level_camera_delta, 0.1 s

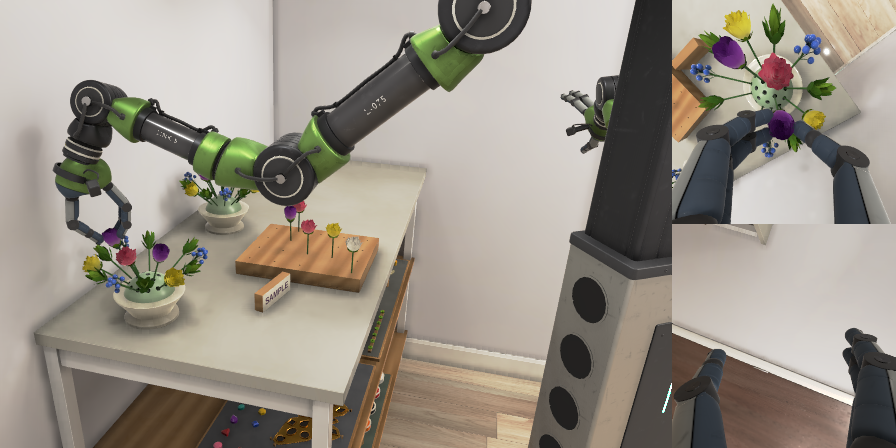R 633 309 1455, -5 22 97, -39 -90 18, 126, tips 0 -75 146, 12 74 147, -12 74 147. L -405 435 958, 20 97 11, -85 23 -48, 20, tips 0 18 146, 12 -20 147, -12 -19 146. Base. Camera 1471, 1 39 92, 100 -3 0

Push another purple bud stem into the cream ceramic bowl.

R500500500500500500500i500500500m500500500 L505511501500500500485t500495499i500505498m500503499 B500500500
